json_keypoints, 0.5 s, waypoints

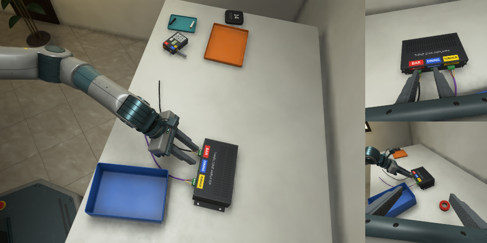R 505 -394 254, 78 38 -51, 34 -93 -16, 128. L 762 -133 64, 54 -40 -74, -60 -80 0, 39. Camera 559 -392 835, 25 43 -87, 91 -42 6
{"right": {"points": [412.4, -439.4, 314.8, 480.2, -325.7, 266.2, 530.7, -462.7, 241.9]}, "left": {"points": [698.2, -84.3, 152.7, 744.8, -156.1, 63.7, 780.1, -109.1, 63.6]}}

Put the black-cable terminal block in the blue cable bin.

{"right": {"points": [412.0, -438.9, 315.2, 479.9, -325.4, 266.5, 530.4, -462.4, 242.3]}, "left": {"points": [709.5, -59.4, 103.0, 767.3, -139.7, 28.9, 802.7, -92.9, 29.1]}}
